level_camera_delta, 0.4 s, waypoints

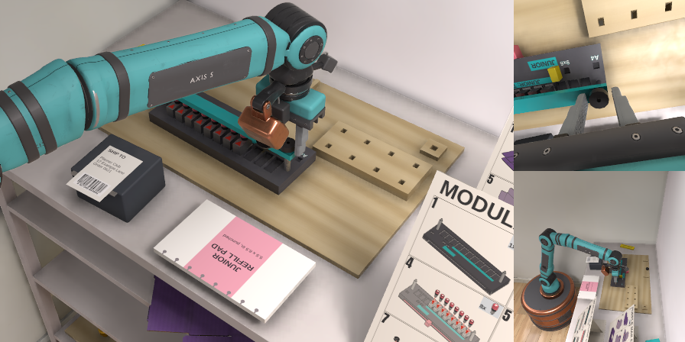R 49 899 959, -1 100 0, 81 0 -58, 37. Camera 1820, -1 71 70, 100 1 0

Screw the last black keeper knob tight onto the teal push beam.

R500476502500497500500
